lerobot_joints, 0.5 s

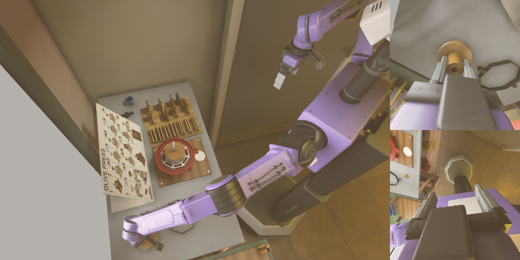R joints 156 14 78 106 5 -100 111, 259 40 432, 0 0 -100, 0 -100 0, 94. L joints 141 74 -24 55 -16 -62 -36, 289 764 38, 0 0 -100, 0 -100 0, 38. Torso joints 798. Base. Camera 69 732 1085, 35 -38 -86, -71 -70 2
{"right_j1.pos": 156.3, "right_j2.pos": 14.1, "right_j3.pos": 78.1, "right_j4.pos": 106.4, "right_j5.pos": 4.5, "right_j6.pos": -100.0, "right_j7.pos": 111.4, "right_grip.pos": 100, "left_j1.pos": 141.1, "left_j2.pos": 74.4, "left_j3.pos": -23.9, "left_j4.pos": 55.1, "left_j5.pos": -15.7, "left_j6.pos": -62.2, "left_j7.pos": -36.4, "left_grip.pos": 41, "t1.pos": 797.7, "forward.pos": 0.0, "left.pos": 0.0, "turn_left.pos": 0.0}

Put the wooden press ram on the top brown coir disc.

{"right_j1.pos": 156.2, "right_j2.pos": 14.2, "right_j3.pos": 78.1, "right_j4.pos": 106.5, "right_j5.pos": 4.4, "right_j6.pos": -99.9, "right_j7.pos": 111.3, "right_grip.pos": 100, "left_j1.pos": 156.3, "left_j2.pos": 56.4, "left_j3.pos": -41.8, "left_j4.pos": 72.1, "left_j5.pos": -5.9, "left_j6.pos": -61.1, "left_j7.pos": -33.7, "left_grip.pos": 30, "t1.pos": 798.3, "forward.pos": 0.0, "left.pos": 0.0, "turn_left.pos": 0.0}
